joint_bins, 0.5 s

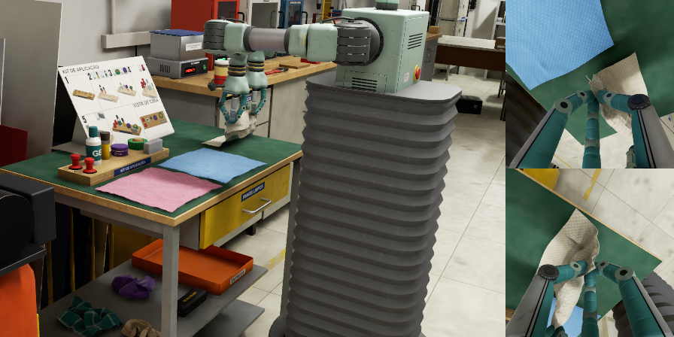R joints 74 37 -80 94 -139 111 20, 524 -197 905, 0 0 -100, -100 0 0, 0, tips 0 -12 145, 5 3 143, -6 4 144. L joints 88 9 -101 86 -120 94 49, 500 -17 913, 0 0 -100, 100 0 0, 6, tips 0 20 144, 6 4 147, -4 5 147. Torso joints 403. Base. Camera -467 1701 1382, 44 -85 -31, -88 -47 6

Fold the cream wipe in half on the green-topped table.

115 135 127 148 121 122 144 0 128 128 128 128 128 128 128 128 128 118 131 124 148 116 123 150 40 128 128 128 128 128 128 128 128 128 128 128 128 128
